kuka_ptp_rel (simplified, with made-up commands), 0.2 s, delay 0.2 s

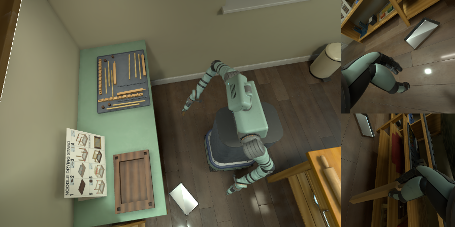R joints 15 60 -49 97 13 -19 19, 405 -313 532, 27 -21 -94, 63 78 1, 11, tips 15 29 105, 19 55 108, 3 48 104. L joints -21 14 2 67 3 -14 42, 118 399 366, -16 -12 -98, -80 -56 20, 32, tips 13 -17 104, 18 -60 105, 3 -63 105. Torso joints 154. Base. Camera 507 525 2300, 2 -42 -91, -99 10 -6

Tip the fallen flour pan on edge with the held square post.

R: PTP_REL {A1 -0.98, A2 -3.71, A3 -0.31, A4 -3.39, A5 -3.15, A6 2.18, A7 -2.02}
R: GRIP(0.0)
